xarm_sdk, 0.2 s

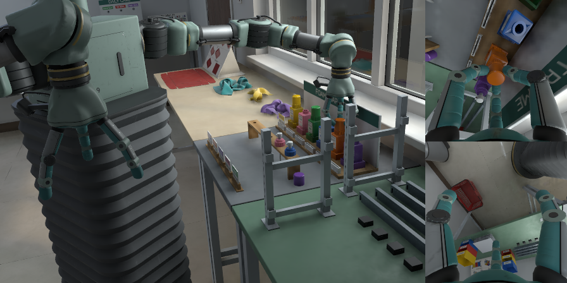R 437 -284 334, 0 0 -100, 0 100 0, 142, tips 0 -82 147, 71 41 147, -71 41 147. L 452 631 129, 0 0 -100, -39 92 0, 29, tips 0 22 146, 20 -12 146, -21 -11 146. Base. Camera 1024 -612 620, -63 68 -37, 76 65 -9
right.set_servo_cartesian([437.4, -284.2, 333.5, -180.0, -0.2, -180.0])
right.set_gripper_position(850)
right.move_thumb(0.0, -81.8, 146.7)
right.move_index(70.7, 40.8, 146.7)
right.move_middle(-70.7, 40.8, 146.7)
left.set_servo_cartesian([452.2, 631.5, 129.0, 179.9, -0.2, -157.1])
left.set_gripper_position(176)
left.move_thumb(0.0, 21.8, 146.1)
left.move_index(19.5, -11.7, 146.1)
left.move_middle(-20.8, -11.4, 145.7)
base.move(0.0, 0.0, 0.0)

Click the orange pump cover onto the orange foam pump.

right.set_servo_cartesian([437.1, -284.3, 333.7, -180.1, -0.1, -180.0])
left.set_servo_cartesian([447.2, 620.0, 152.3, 179.9, 0.0, -156.6])
left.set_gripper_position(202)
left.move_thumb(0.0, 24.7, 145.1)
left.move_index(21.9, -13.1, 145.1)
left.move_middle(-23.2, -12.9, 144.7)
